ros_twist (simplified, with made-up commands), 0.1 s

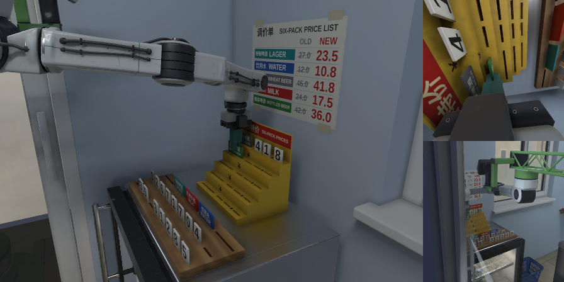R 958 133 157, -1 1 -100, -100 -6 0, 4. Base. Camera 490 -752 492, 37 88 -30, 92 -40 -1

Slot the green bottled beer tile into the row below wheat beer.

twist: {linear: {x: 0.007, y: -0.003, z: -0.005}, angular: {x: 0.00, y: 0.00, z: 0.00}}
gripper: {position: 0.000}
cmd_vel: {linear: {x: 0.000, y: 0.000}, angular: {z: 0.00}}
